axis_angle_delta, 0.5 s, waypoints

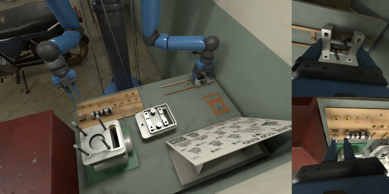R 367 -197 119, 39 16 -91, -38 92 0, 21. L 269 493 24, 13 3 -99, -17 99 0, 91. Base. Camera 803 72 714, -54 9 -84, 15 99 1

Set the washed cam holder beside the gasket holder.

right position: 0.0 0.0 0.0
left position: 0.3 -2.2 2.7; rotation: -0.30 -0.94 0.15 0.1; gripper: 8.1
base: 0.0 0.0 0.0
